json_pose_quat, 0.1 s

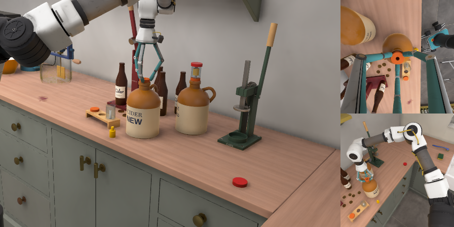R 552 -357 237, 0 0 -100, -50 87 0, 34, tips 0 -23 197, 21 12 198, -20 12 198. Camera -819 -858 598, 91 26 -33, 29 -95 7
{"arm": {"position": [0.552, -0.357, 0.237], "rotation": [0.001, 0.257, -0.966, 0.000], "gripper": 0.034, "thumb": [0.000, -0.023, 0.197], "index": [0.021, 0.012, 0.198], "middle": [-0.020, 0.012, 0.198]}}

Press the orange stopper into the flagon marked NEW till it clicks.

{"arm": {"position": [0.553, -0.358, 0.240], "rotation": [-0.001, 0.257, -0.966, 0.001], "gripper": 0.020, "thumb": [0.000, -0.009, 0.193], "index": [0.001, 0.000, 0.191], "middle": [0.000, 0.000, 0.191]}}
